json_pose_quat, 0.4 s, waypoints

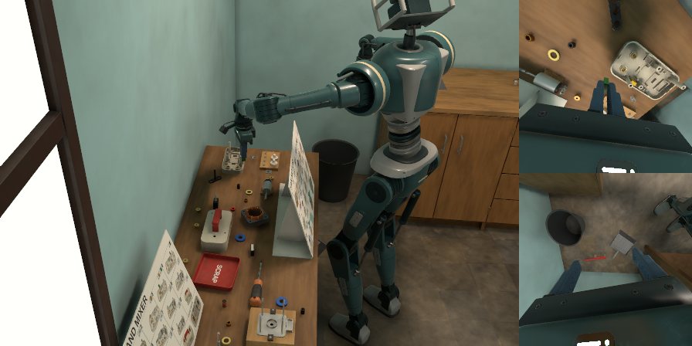R 499 -460 130, -1 -1 -100, -83 55 1, 92. L 457 367 101, 0 -1 -100, 87 -49 0, 8. Base. Camera -889 1630 1275, 58 -59 -56, -70 -71 2
{"right": {"position": [0.499, -0.460, 0.130], "rotation": [0.007, 0.473, -0.881, -0.001], "gripper": 0.092}, "left": {"position": [0.457, 0.367, 0.101], "rotation": [0.002, 0.862, 0.507, -0.003], "gripper": 0.008}, "base": [0.000, 0.000, 0.000]}

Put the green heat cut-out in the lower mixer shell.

{"right": {"position": [0.498, -0.460, 0.130]}, "left": {"position": [0.501, 0.366, 0.100], "rotation": [0.002, 0.694, 0.720, -0.002], "gripper": 0.000}}
